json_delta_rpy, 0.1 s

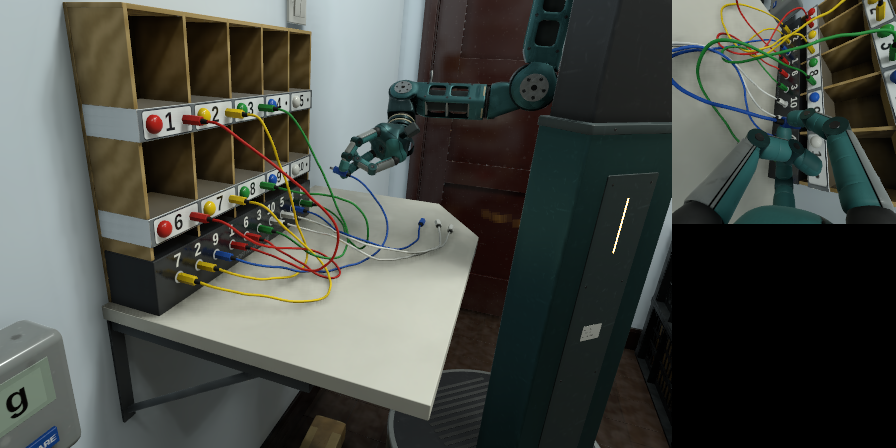R 140 376 137, -23 87 -43, 77 43 47, 19, tips 0 30 106, 11 6 151, -10 6 150. Base. Camera -676 713 353, 87 -34 -35, -35 -94 4

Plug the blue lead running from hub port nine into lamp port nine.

{"arm": {"position": {"x": 5.9, "y": 18.2, "z": 0.4}, "rotation": {"roll": -1.5, "pitch": 4.1, "yaw": -0.7}}}
